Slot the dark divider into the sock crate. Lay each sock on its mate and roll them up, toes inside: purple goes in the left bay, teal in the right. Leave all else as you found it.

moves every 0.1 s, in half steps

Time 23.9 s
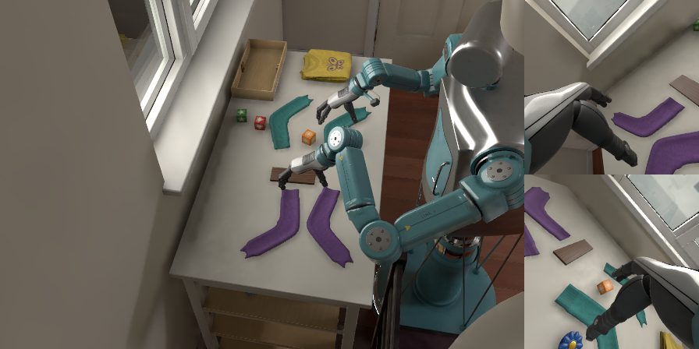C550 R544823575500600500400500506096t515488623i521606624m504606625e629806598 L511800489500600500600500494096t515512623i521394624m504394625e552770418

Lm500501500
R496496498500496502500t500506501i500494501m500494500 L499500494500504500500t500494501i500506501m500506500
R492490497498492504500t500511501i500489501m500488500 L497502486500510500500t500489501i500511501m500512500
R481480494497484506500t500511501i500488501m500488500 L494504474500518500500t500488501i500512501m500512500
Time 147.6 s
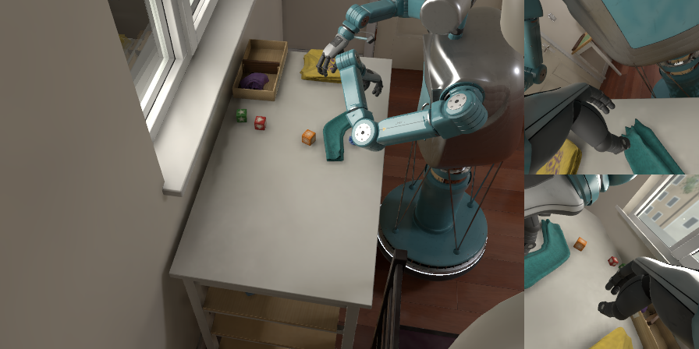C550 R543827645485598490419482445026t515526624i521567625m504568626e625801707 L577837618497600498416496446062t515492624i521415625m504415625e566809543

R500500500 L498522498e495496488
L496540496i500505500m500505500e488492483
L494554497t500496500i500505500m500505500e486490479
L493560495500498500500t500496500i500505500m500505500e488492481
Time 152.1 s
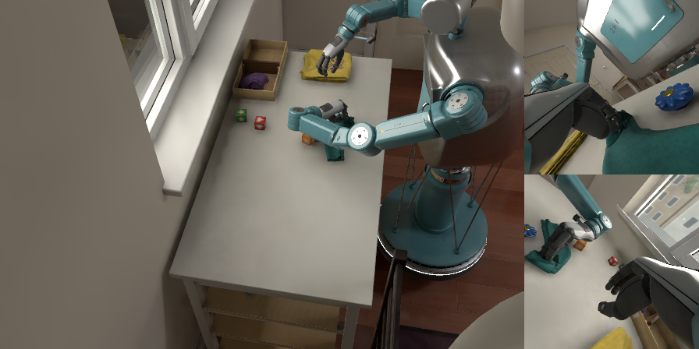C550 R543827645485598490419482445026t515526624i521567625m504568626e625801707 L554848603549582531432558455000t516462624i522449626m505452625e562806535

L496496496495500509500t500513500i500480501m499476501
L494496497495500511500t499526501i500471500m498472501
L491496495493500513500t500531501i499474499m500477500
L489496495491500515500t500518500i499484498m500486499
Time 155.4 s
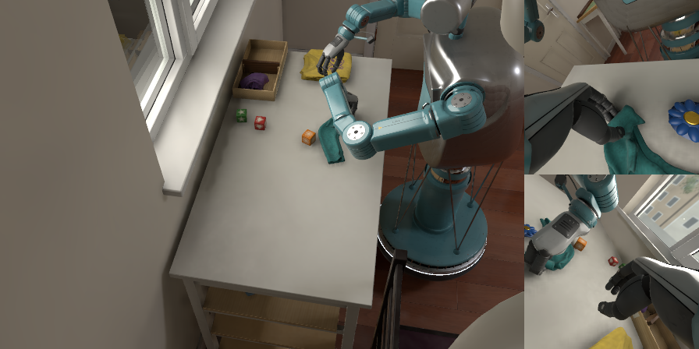C550 R543827645485598490419482445026t515526624i521567625m504568626e625801707 L556852606491599491432487428021t515472624i521436625m504436625e556797526

L495508494i500505500m500505500
L495508494t500497500i500505500m500505500
L493510493t500496500i500505500m500505500
L493510493t500496500i500505500m500505500
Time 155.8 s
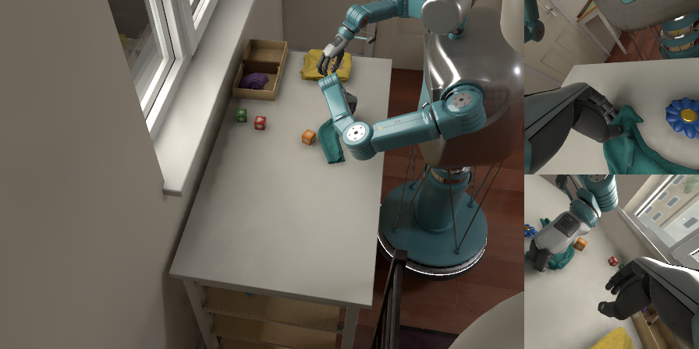C550 R543827645485598490419482445026t515526624i521567625m504568626e625801707 L555852605491599491432487428010t515467624i521442625m504443625e556797526

L493510493i500505500m500505500
L493510495t500497501i500506500m500506500
L493512495t500497501i500506500m500506500
L493512493t500496500i500507498m500506499
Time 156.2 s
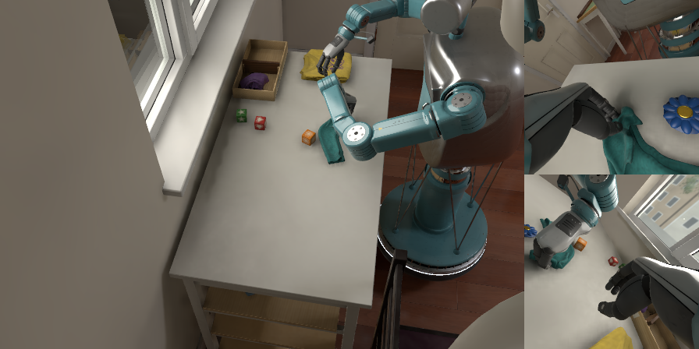C550 R543827645485598490419482445026t515526624i521567625m504568626e625801707 L555851605491599491432487428002t516464625i521446627m504448626e556797525

Lt500493498i500508497m500505498
L495508492502500498500t502476490i498518492m501510494
L493490491507500491500t504462481i497526487m502515492
L489470487517498484500t506458477i496528485m502516491
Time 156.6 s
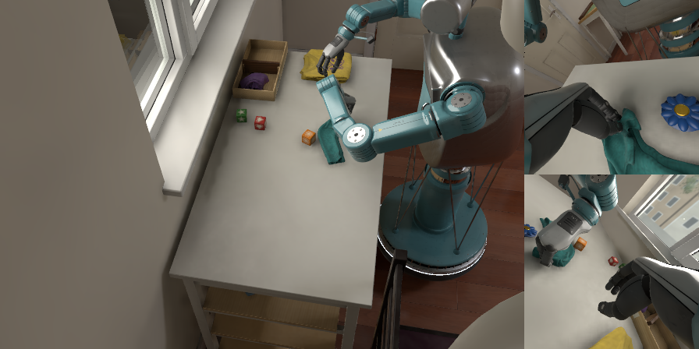C550 R543827645485598490419482445026t515526624i521567625m504568626e625801707 L554851604492599492432489427000t515464625i523451625m504450626e556797523

L484456483524498478500i495527485
L482452478526498476500t506457477i496528484
L475460472528496473500
L471472467528496473500
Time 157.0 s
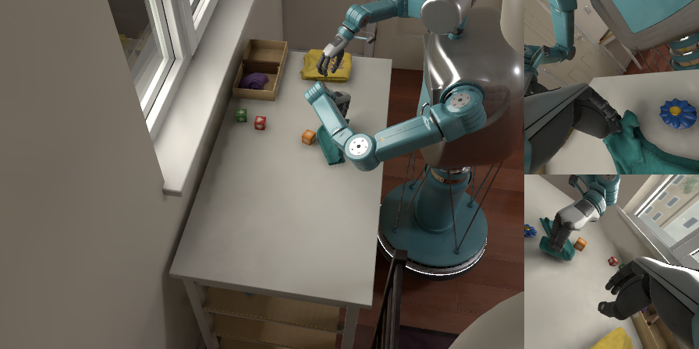C550 R543827645485598490419482445026t515526624i521567625m504568626e625801707 L551842600508599509434512426000t514463625i521450626m503451626e557800515

L468486463528496473500m502515491
L466494461528496475500
L466504461528496475500
L466512463526498478500
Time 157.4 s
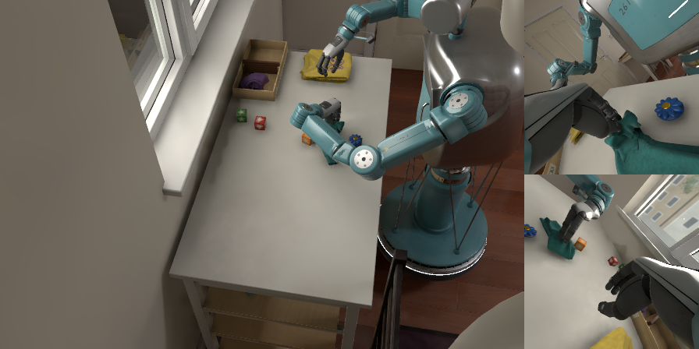C550 R543827645485598490419482445026t515526624i521567625m504568626e625801707 L544839592527590533442543431000t514463625i521450626m504451626e560805510

L473526470522498482500
L480538480515498487500
L489540487509498491500
L493534493506498495500
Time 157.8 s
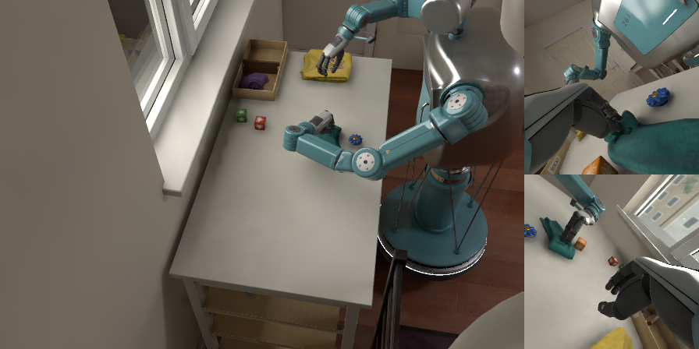C550 R543827645485598490419482445026t515526624i521567625m504568626e625801707 L540845588536582544448557436000t514463625i522450626m504451626e562809512

L498520496502500498500
hold
hold
hold
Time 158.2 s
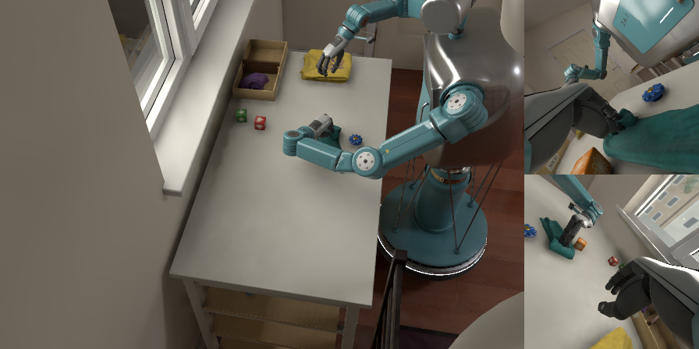C550 R543827645485598490419482445026t515526624i521567625m504568626e625801707 L540848587537581545449558437000t514463625i522450626m504451626e563809514

L498500498498500502500t506464481i497524487m501511492
L498498496496500504500t503487494i499500499m500494498e495490490
L495496494493500507500t501517500i500478500m500475500
L493494495489500509500t501528501i500471500m500471501
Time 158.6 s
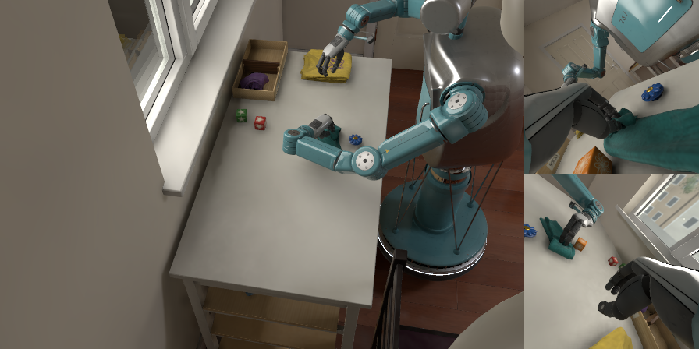C550 R543827645485598490419482445026t515526624i521567625m504568626e625801707 L539847587535584543447555435003t515461623i521444626m504442625e562808512

L493496493487500509500t501532501i499471498m500477500
L491496489485500511500t500517500i500484499m500487499
L486494483480500518500t500505499i500495499m500495499
L484488481474500522500
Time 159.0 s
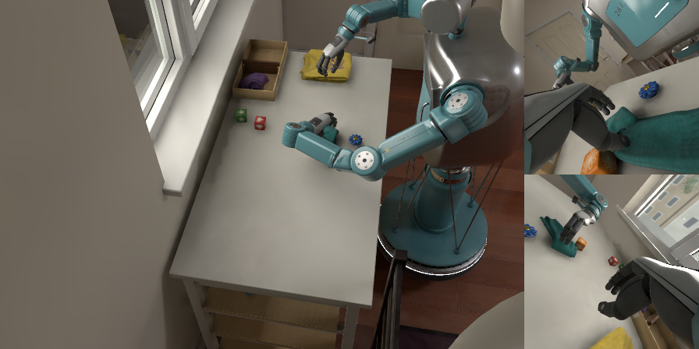C550 R543827645485598490419482445026t515526624i521567625m504568626e625801706 L537847584526591532443541429057t515489624i521417625m504418625e560804509

L491468491474500522500i500501500
L500450500474500522500
L509450513474500522500
L516462525474500520500
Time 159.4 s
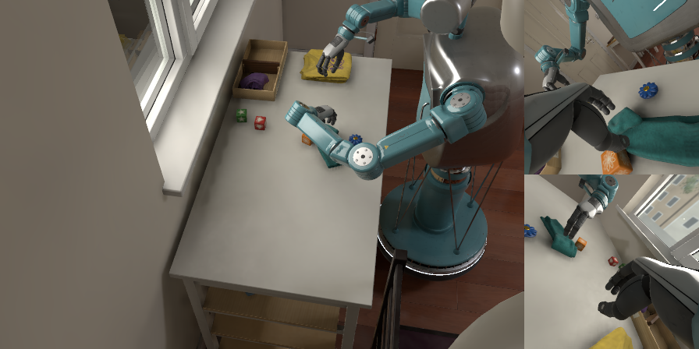C550 R543827645485598490419482445026t515526624i521567625m504568626e625801706 L535840582512598515438519424057t515489624i521418625m504418625e557796506

L524480538476502520500e480464526
L528496546478504520500e481470538
L531506549478504518500
L528508548478502518500
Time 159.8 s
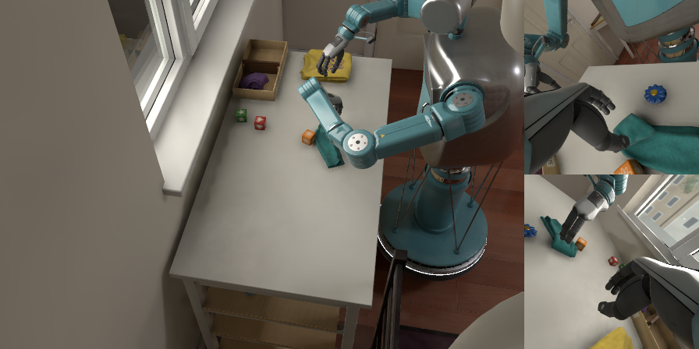C550 R543827645485598490419482445026t515526624i521567625m504568626e625801707 L541837591496600495436493424057t515489624i521418625m504418625e553790513

L522506538483502516500
L514504527489502511500
L509504513494502505500
hold
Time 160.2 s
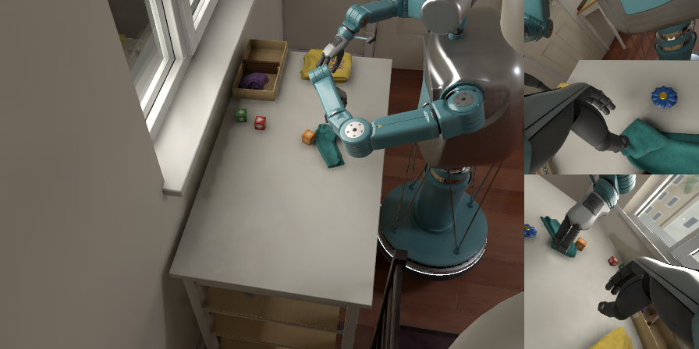C550 R543827645485598490419482445026t515526624i521567625m504568626e625801707 L544838597487598485436481426057t515489624i521418625m504418625e552788521

L500500500500500500500
hold
L498502500t500497500i500503500m500503500
L496514498500496500500t500495500i500505500m500505500
L494530497500494500500t500495500i500505500m500505500
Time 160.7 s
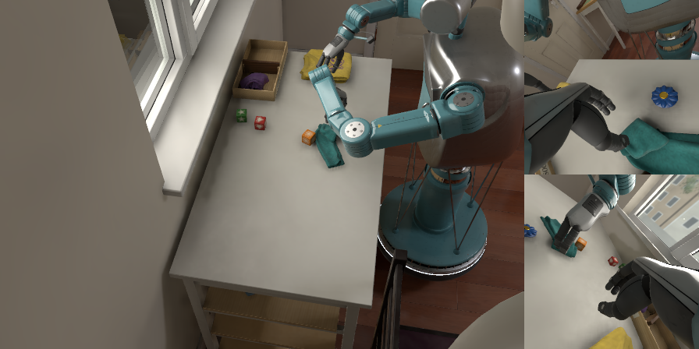C550 R543827645485598490419482445026t515526624i521567625m504568626e625801707 L544839597487598485436480425052t515487624i521420625m504420625e552789521

L491546493500490500500t500495500i500505500m500505500
L489556493500488500500t500496500i500505500m500505500
L489550493500490500500t500496500i500504500m500505500
L491536495500492500500t500497500i500504500m500505500
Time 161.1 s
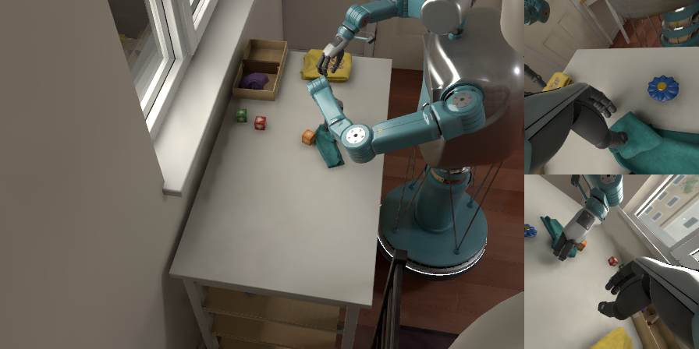C550 R543827645485598490419482445026t515526624i521567625m504568626e625801707 L541849595489598484442480421041t516482624i521426625m504426625e554794520

L495520494t500496500i500504500m500505500
L495508494i500504500m500505500
L495508492t499496500i500503500m500505500
L493508493t499496500i500503500m500505500
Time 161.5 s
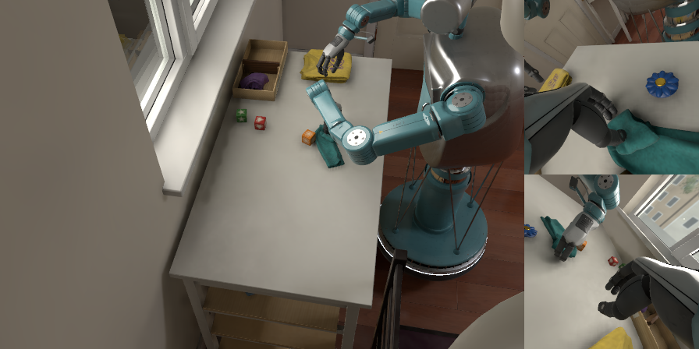C550 R543827645485598490419482445026t515526624i521567625m504568626e625801707 L541851595489598484444481420033t516479624i521431625m504432625e555795519

L495508490t500496500i500503500m500505500
L493508491t500496500i500503501m500505500
L493508491t500496500i500502501m500505500
L493508491i500503500m500505500
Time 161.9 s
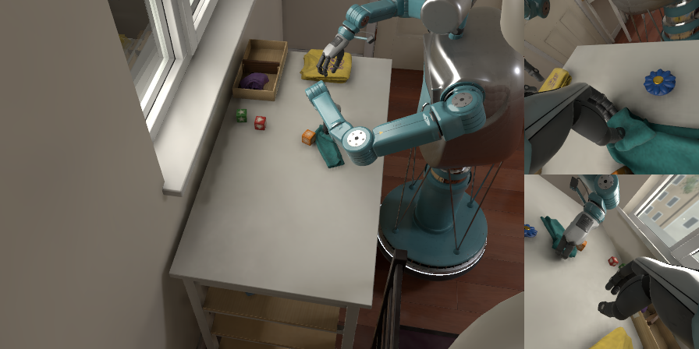C550 R543827645485598490419482445026t515526624i521567625m504568626e625801707 L540851594489598484444481420022t516474624i521435625m504439625e555795518

L493510491t500497500i500504500m500505500
L495510490t499497500i500504500m500505500
L495508490t499497501i500503501m500505500
L495510490i500504501m500506500
